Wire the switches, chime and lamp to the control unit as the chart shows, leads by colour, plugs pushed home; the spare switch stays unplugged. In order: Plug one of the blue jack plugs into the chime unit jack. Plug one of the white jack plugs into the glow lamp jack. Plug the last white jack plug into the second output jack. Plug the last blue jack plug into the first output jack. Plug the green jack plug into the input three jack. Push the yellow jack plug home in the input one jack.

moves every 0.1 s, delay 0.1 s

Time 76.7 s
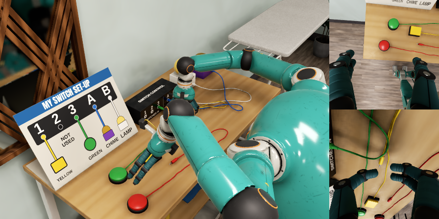C537 R516725539497600491597501477024t500479630i512520630m488520631e586677573 L486678425468592524561501580126t500575645i512426647m488426647e533627341

hold
hold
R498507502500498500500t500495500i500505500m500505500
R497515504499495500500
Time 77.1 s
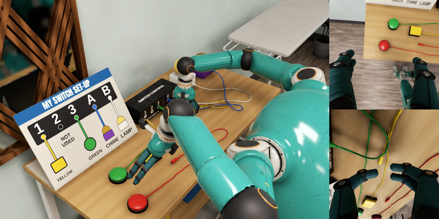C537 R516725539497600491598501478024t500479630i512520630m488520631e586677573 L486678425468592524561501580126t500575645i512426647m488426647e533627341

R498522505499493500500
R499524504500493500500
R500520503500495500500
R501515503t500507500i500496500m500496500
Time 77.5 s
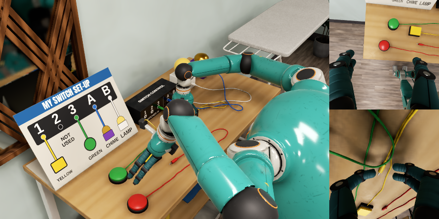C537 R515734541498599490599500488033t500475630i512525631m488525631e586681573 L486678425468592524561501580126t500575645i512426647m488426647e533627341

R502511503i500495500m500495500
R502509503i500495500m500495500
R501505502i500495500m500495500
Rt500501500i500496501m500495500
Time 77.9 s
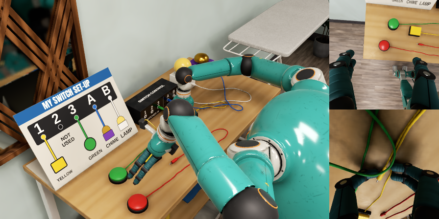C537 R516738542498599490599500489022t500481630i512520630m488520631e587684573 L486678424468592524561501580126t500575645i512426647m488426647e533627341

R499502501t500502500i500496501m500495500
R498502501t500503500i500501501m500495500
Rt500503500m500495500
R498502500t500504500m500495500
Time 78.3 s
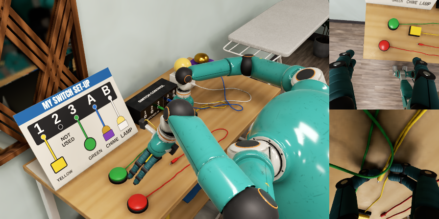C537 R516738542498599490599500488016t500483630i512518629m488514631e587684573 L486678424468592524561501580126t500575645i512426647m488426647e533627341

R498502500m500495500
Rt500504500m500495500
R499502500t500504499i500501501m500495499
Rt500501499m500494499
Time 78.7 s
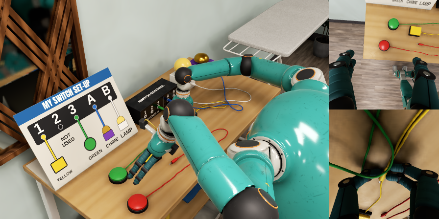C537 R515738542498600490599500488010t500487630i512519629m488510631e587684572 L487678424468592524561501580126t500575645i512426647m488426647e533627341

Rt500502498i500498500m500497498
R499502500t500508494i500494498m500492495
Rt500513491i500489496m500488493
Rt500514490i500489496m500487492
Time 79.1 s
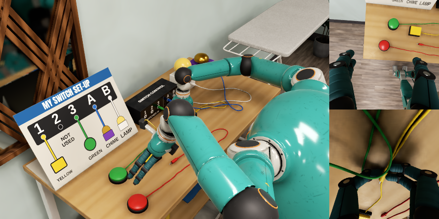C537 R515739542498599490599500489008t500488629i512516628m488510630e587684572 L486678424468592524561501580126t500575645i512426647m488426647e533627341

Rm500486493
R500500500t500514491
R500496500i500492497m500486493
R500491500t500514490
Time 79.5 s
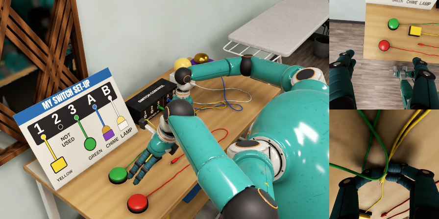C537 R515739542498599490599500488005t500489629i512513628m488509630e587684572 L486678425468592524561501580126t500575645i512426647m488426647e533627341

R499483500t500515490m500485492
R499478501e498485502
R500484501
hold
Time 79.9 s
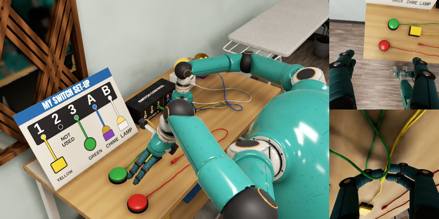C537 R515731543498599490599501488005t500490630i512513629m488509631e586679573 L486678424468592524561501580126t500575645i512426647m488426647e533627341

hold
Rt500515489i500491495m500484491
hold
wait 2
R497498500500504500500
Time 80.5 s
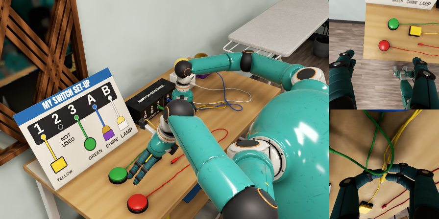C537 R515731542498599490599500488004t500490630i512513629m488509631e586679573 L486678425468592524561501580126t500575645i512426647m488426647e533627341

R494495500500510500500
R491490498500518500500
R490487495499525501500
R488486493499529501500
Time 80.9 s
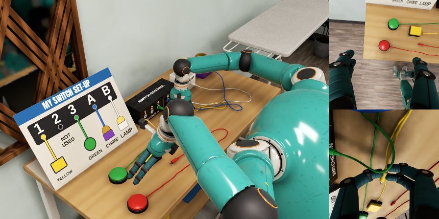C537 R512728542496599490595501469004t500490630i512513629m488509631e585678572 L486678425468592524561501580126t500575645i512426647m488426647e533627341

R487488492499530501500
R487492493500530501500
R489496494500530501500
R490498494500530501500
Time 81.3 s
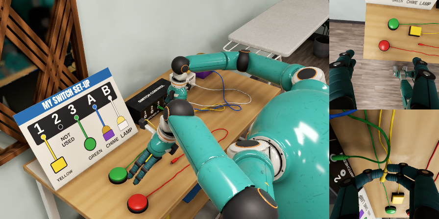C537 R507724539490599493572502431004t500490630i512513629m488509631e581677571 L486678425468592524561501580126t500575645i512426647m488426647e533627341

R490499494500530501500
R491500494500531501500
R491501495500531501500e492499495
R490502494500530501500
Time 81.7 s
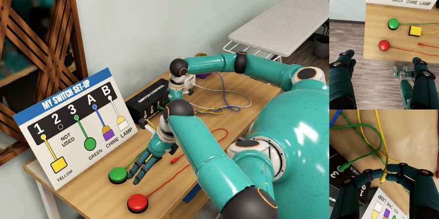C537 R503723536486599498534503406004t500490630i512513628m488509631e578678568 L486678425468592524561501580126t500575645i512426647m488426647e533627341

R490502495500530502500
R490503495500531502500
R490503496500530501500
R491503497500528501500
